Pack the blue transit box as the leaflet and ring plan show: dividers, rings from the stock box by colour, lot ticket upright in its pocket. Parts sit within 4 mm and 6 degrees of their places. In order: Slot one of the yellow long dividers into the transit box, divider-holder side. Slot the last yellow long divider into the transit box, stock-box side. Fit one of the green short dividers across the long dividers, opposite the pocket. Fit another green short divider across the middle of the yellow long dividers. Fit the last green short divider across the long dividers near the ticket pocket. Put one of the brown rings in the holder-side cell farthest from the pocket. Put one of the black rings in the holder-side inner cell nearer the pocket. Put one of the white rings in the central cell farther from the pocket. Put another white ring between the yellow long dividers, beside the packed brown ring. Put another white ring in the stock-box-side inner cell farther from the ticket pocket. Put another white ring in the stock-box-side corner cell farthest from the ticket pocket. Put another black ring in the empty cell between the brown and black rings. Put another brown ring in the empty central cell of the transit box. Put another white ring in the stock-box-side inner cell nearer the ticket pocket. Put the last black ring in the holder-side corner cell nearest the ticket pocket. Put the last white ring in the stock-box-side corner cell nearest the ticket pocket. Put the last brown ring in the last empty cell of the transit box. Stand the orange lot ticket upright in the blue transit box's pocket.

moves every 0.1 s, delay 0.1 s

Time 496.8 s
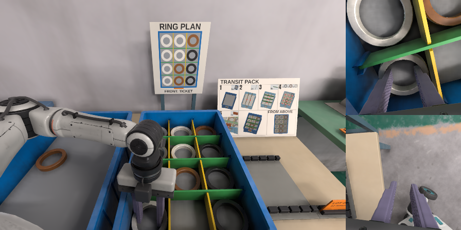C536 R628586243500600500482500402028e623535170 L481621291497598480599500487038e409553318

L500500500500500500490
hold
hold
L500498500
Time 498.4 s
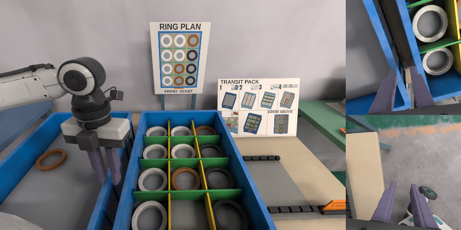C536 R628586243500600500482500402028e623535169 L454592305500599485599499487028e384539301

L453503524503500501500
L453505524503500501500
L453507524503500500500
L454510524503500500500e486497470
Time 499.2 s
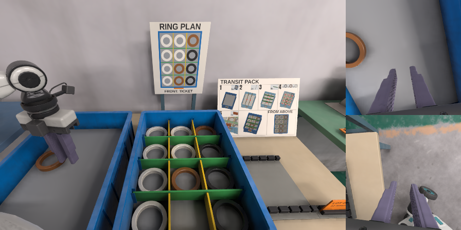C536 R628586243500600500482500402028e623535169 L416599325500600493599499487028e368536272

L457518523503500500500
L457519523504500500500
L458519523
L460517521503500500500e500502501
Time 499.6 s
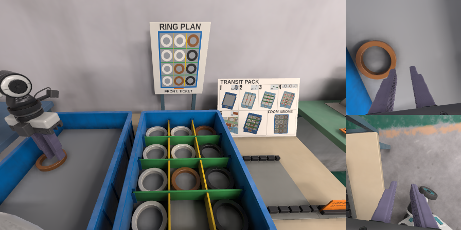C536 R628586243500600500482500402028e623535169 L394608336501600497599499487028e367535268

L469514517503500501500e500504501
L479509513
L490504507
L497502502501500500500
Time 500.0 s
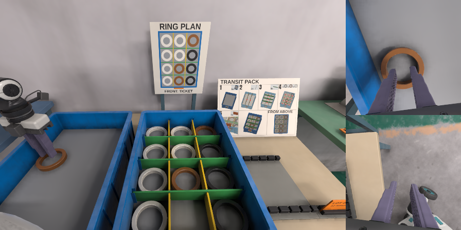C536 R628586243500600500482500402028e623535169 L381613342500600500599500487028e367536269

hold
hold
hold
hold
L501507501
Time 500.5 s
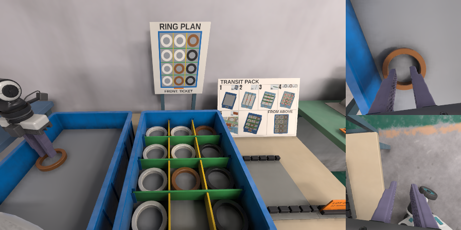C536 R628586243500600500482500402028e623535170 L381613342501600500599500487028e367536269

L501514501
L501516500
L501514499500500501500
L501508500
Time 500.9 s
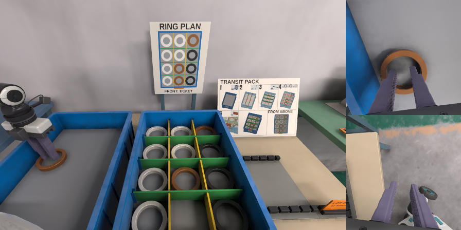C536 R628586243500600500482500402028e623535169 L381618342501600500599500487028e367536270

hold
L500500500
hold
L500500500500500500523
hold
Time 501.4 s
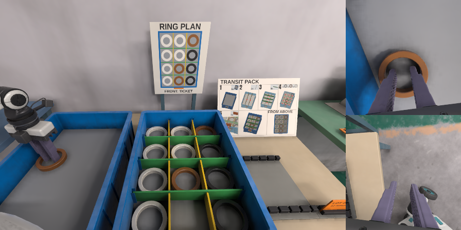C536 R628586243500600500482500402028e623535170 L382620342500600500599500487028e367536271

hold
hold
L501498499
L507492497
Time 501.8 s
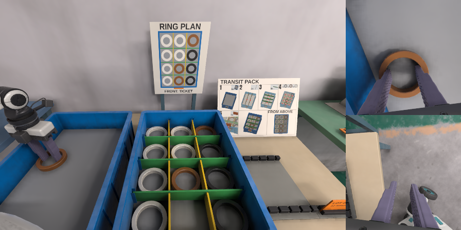C536 R628586243500600500482500402028e623535170 L382620342500600500599500487048e367536271

L516484494
L530481488
L541480483
L547480481
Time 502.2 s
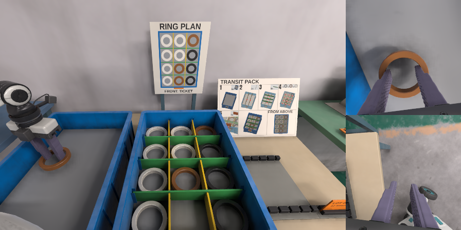C536 R628586243500600500482500402028e623535169 L389615339500600501599501487048e367535269

L548480481e501503504
L549480481e503505510
L549480481e504504514
L549480481e506504519
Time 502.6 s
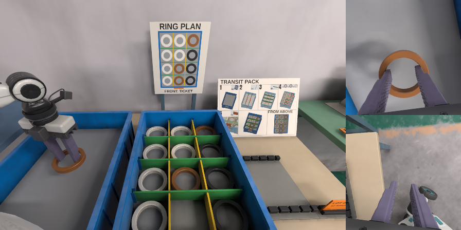C536 R628586243500600500482500402028e623535170 L410606331499600501599501487048e367536270

L549481481
L549482481
L549482481
L550485480
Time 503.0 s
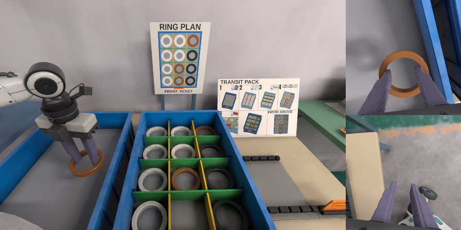C536 R628586243500600500482500402028e623535169 L434597322499600501599501487048e371537280

L551488480
L552492480
L552495479
L551498479
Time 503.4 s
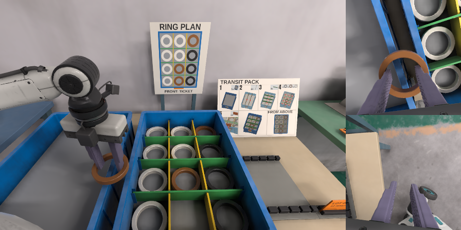C536 R628586243500600500482500402028e623535169 L453593314499600501599501487048e382539298

Re500501500 L552501479e549499540
L551505480
L551508480
L550513480
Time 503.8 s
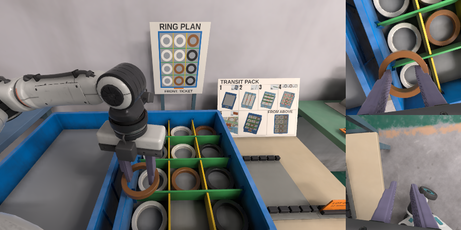C536 R628586243500600500482500402028e623535170 L479594304499600500599501487048e404539317

L549516480
L548519481
L545520482
L535516486
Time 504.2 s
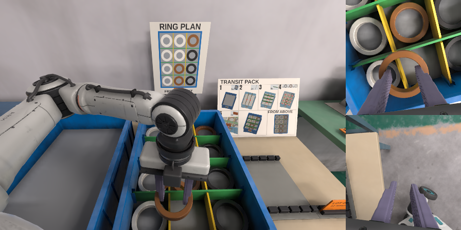C536 R628586243500600500482500402028e623535170 L497600297498600500599502487048e430543326

L524511491
L513505496
L504502499
hold
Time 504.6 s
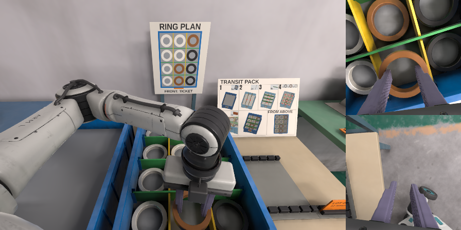C536 R628586243500600500482500402028e623535170 L509606292499600500599501487048e443546326

hold
hold
L500507500e499500500
L499516500
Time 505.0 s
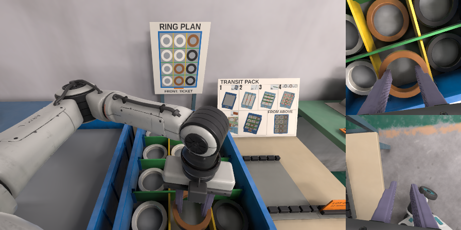C536 R628586243500600500482500402028e623535170 L509606292499600500599501487048e443546326

L499524501
L499528501
L500524500
L500517500
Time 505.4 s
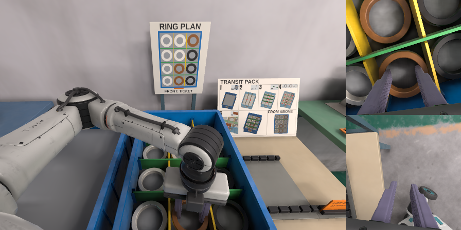C536 R628586243500600500482500402028e623535169 L508617293499600500599501487048e442551326

L500508500
L500502500
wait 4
L500500499
hold
hold
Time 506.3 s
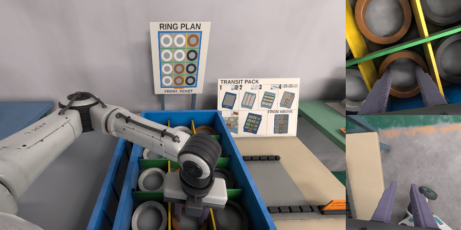C536 R628586243500600500482500402028e623535170 L508620293499600500599501487048e441553325

hold
L500500500501500500490
L500500500501500500490
L500500500500500500490
hold
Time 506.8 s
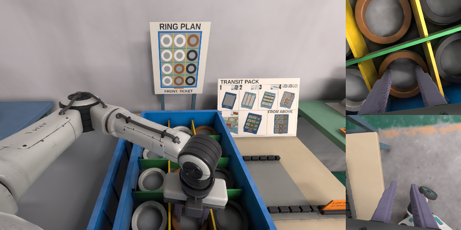C536 R628586243500600500482500402028e623535170 L508620293499600501599501487048e442553325

hold
hold
L500500500500500500490
L500500500500500500490
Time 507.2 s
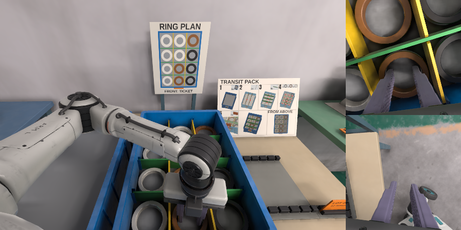C536 R628586243500600500482500402028e623535170 L508620293499600500599501487038e442553325

hold
hold
R500503506500499500500 L500494500
R500507516500498500500 L500483500
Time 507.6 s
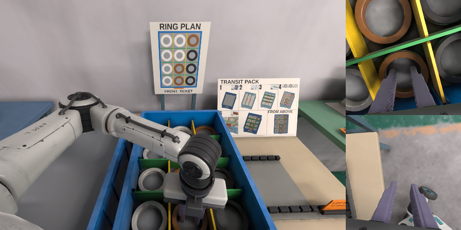C536 R628586243500600500482500402028e623535170 L508620293499600500599501487028e442553325

R501513529500497500500 L500471500
R502518541500496500500 L499460500
R502522547500495500500 L495455504
R501522549500495500500 L486457509e484474502
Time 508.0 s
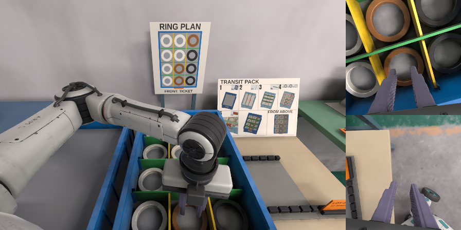C536 R628592257500600499487499401028e625533180 L508606293500600501599500487028e442547326

R501522550501495500500e501497546 L475465516
R501522550501495500500 L466476523
R502521550501495499500 L461485527
R502522550501495499500 L459492529
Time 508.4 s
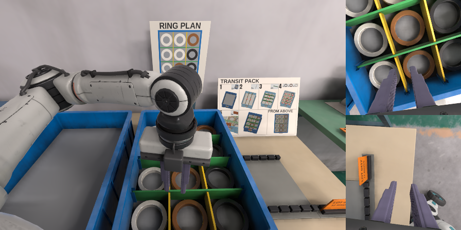C536 R628601279499600499494499400028e626532202 L496591301500600500599500487028e430538326

R502522549501495500500 L459495529
R502522548501495500500 L458496529
R501519542502496499500 L458496529e455499479
R501514532502497499500 L459497528e459498477
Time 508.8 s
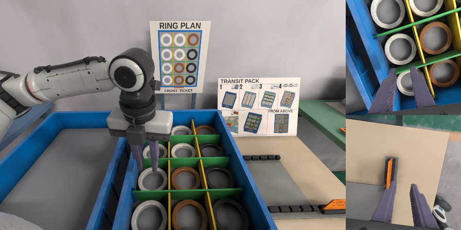C536 R629611299499600499502499400028e620536224 L478589313500600500599500487028e407539319

R501508519501498499500 L459496528e463496475
R501503509 L459496529e467499476
L458496529
L458496529
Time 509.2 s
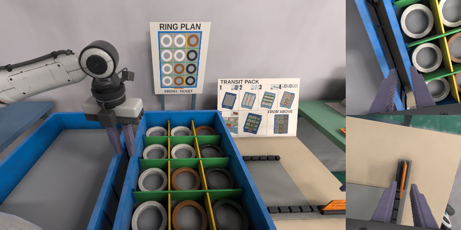C536 R629615306499600499504499400028e615539234 L460588326500600500599500487028e391538308

L459496529
L460496528500500500500
L466497523
L475498517
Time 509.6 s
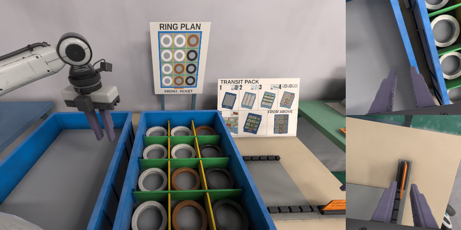C536 R629615307500600500504500400028e615538233 L442586338501600499599499487028e382538299

L485498511
hold
hold
hold
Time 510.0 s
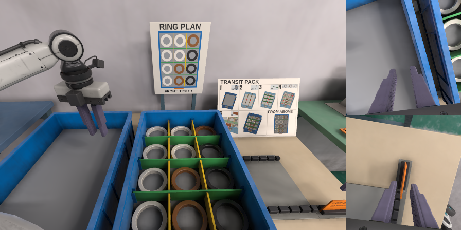C536 R629615307500600500504500400028e615538233 L436586342501600500599499487028e380538296

L500500500
R500502500
R500509500
R501517500
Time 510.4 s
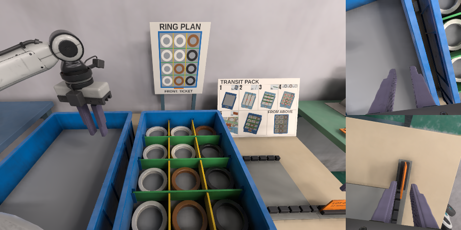C536 R629615307500600500504500400028e615539233 L436586342500600500599500487028e380538296

R501520500500501500500
R501518500
R501510500
hold
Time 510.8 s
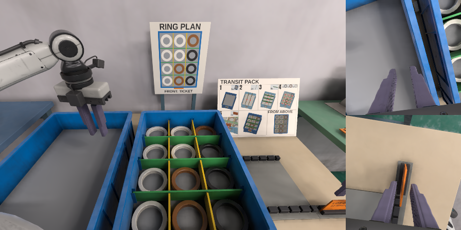C536 R630624306500600500503500400028e615542234 L436586342500600500599500487028e380538296

hold
R499500500500500500472
hold
R500500500
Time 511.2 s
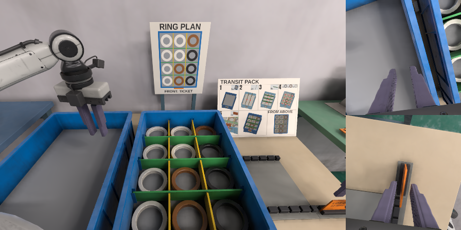C536 R630624306500600500503500400028e615543234 L436586342500600500599500487028e380538296

hold
R500498500
R498489500
R495478499
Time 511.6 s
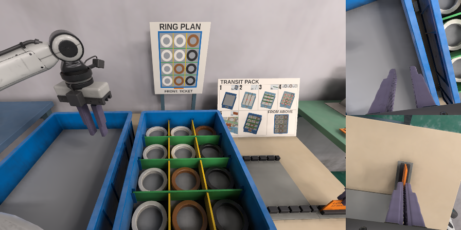C536 R629623306500600500503500400003e615543234 L436586342500600500599500487028e380538296

R483473495
R470473491500500500500
R461473489
R457472488
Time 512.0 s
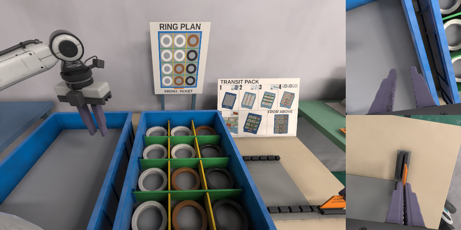C536 R622613305500600500503500400003e617537230 L436586342500600500599500487028e380538296

R456471488
R455471487
R455471487
R455471488
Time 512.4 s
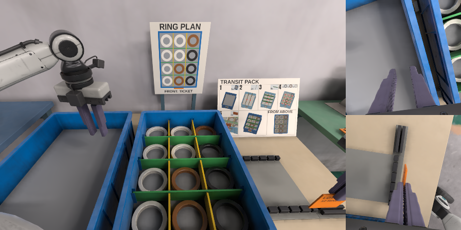C536 R603600299501600501503501400003e619531225 L436586342500600500599500487028e380538296

R455471488
R454472487
R453475487e492482508
R452478487
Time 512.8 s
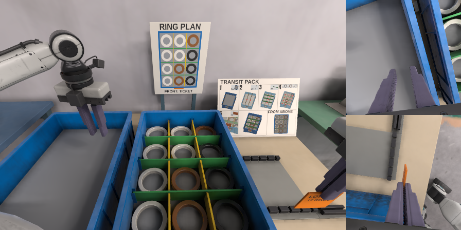C536 R581586293500600500503500400003e618525226 L436586342500600500599500487028e380538296

R450483486
R449488486
R448493486
R447497486
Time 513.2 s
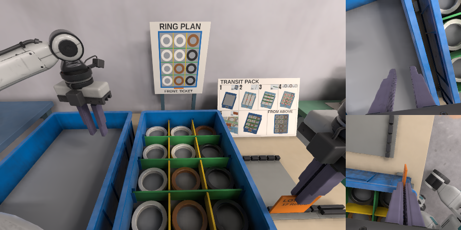C536 R559579287500600500503500400003e613518232 L436586342500600500599500487028e380538296

R447500486
R448501486e477489523
R448502485e473488524
R448502486
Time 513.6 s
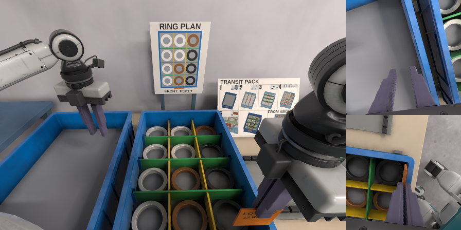C536 R536580280501600500503500400003e603513242 L436586342500600500599500487028e380538296

R448502486
R451502487
R461502489
R474501493
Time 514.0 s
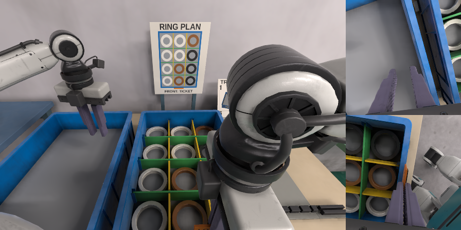C536 R514581274501600500503500400003e588509253 L436586342500600500599500487028e380538296

R487500497
R496500499
hold
hold
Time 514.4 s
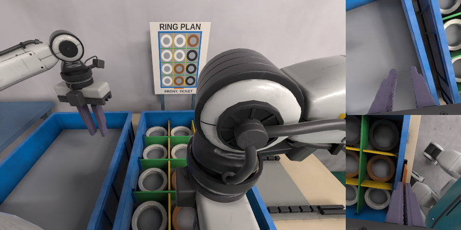C536 R509581273500600500503500400003e583508256 L436586342500600500599500487028e380538296

R500508501
R500516501
R500520500
R500521500
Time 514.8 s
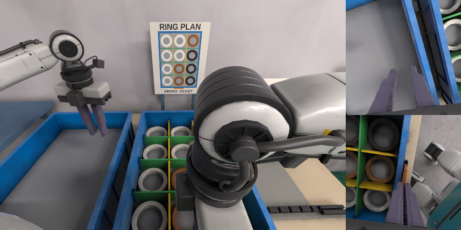C536 R509585273500600500503500400003e583510257 L436586342500600500599500487028e380538296

R500521500
R500521500
R500519500
R500516500
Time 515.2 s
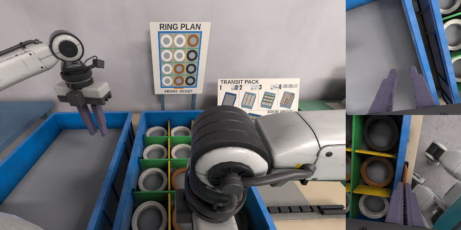C536 R509595273500600500503500400003e582515259 L436586342500600500599500487028e380538296

R500510500e501500500
Re501497499
hold
hold
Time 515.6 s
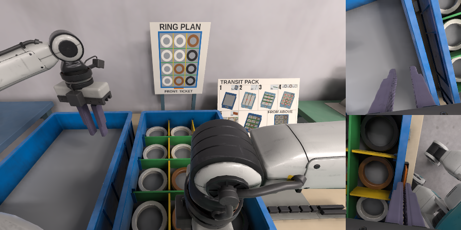C536 R509598273500600500503500400003e582516260 L436586342500600500599500487028e380538296

R500501500500500500521
hold
hold
hold
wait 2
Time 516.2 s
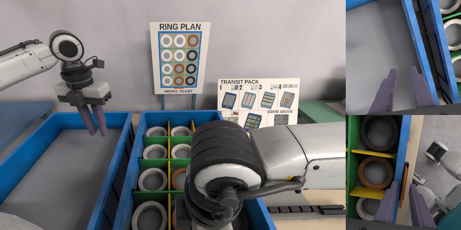C536 R509598273500600500503500400024e582516260 L436586342500600500599500487028e380538296

R501498500
R503491500
R508485498
R522486494500501500500
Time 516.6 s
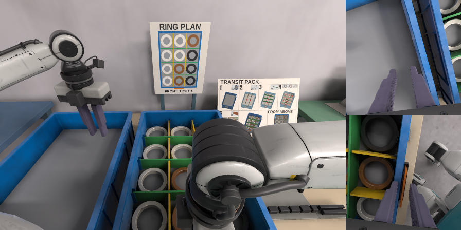C536 R510596273500600500503500400024e583515259 L436586342500600500599500487028e380538296

R536489491500502500500
R545491488500503500500
R549491487500503500500
R551491487500503499500
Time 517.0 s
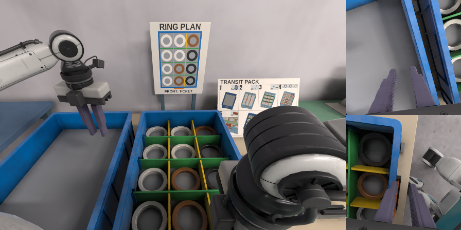C536 R524591269499600500500500400024e596513249 L436586342500600500599500487028e380538296

R551491487
R551491486499502499500e534504451
R551491486499503500500e529505448
R551491487499503499500
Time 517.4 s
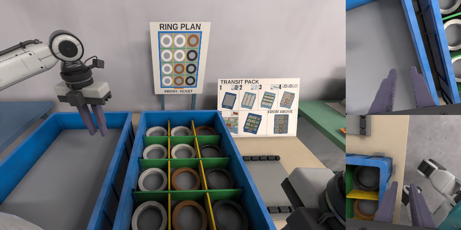C536 R546587263499600501497501400024e614515229 L436586342500600500599500487028e380538296

R551491487499503499500
R550491487500503499500
R548492488500502499500
R538493490499502499500
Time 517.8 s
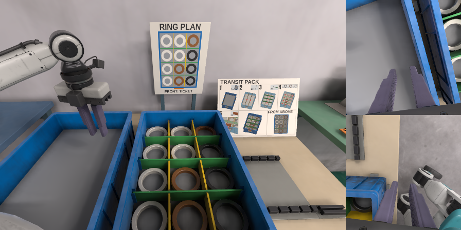C536 R568583258499600501492501400024e623521206 L436586342500600500599500487028e380538296

R526495494
R514497497
hold
hold
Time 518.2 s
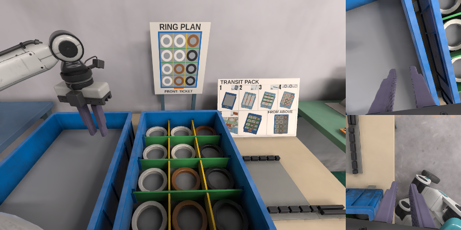C536 R580581255499600500491500400024e625524195 L436586342500600500599500487028e380538296

hold
hold
hold
hold
